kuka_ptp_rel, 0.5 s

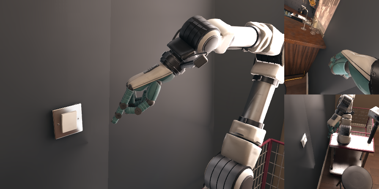R joints 2 -33 -2 118 -26 58 43, 572 -180 1295, 13 -2 -99, 78 -62 11, 0, tips 33 78 94, 28 107 124, 5 41 64, -10 38 59. Camera 976 278 1556, -64 -71 -31, -75 67 1

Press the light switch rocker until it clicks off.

PTP_REL {A1 14.32, A2 1.28, A3 11.46, A4 9.77, A5 -23.49, A6 -10.61, A7 17.55}
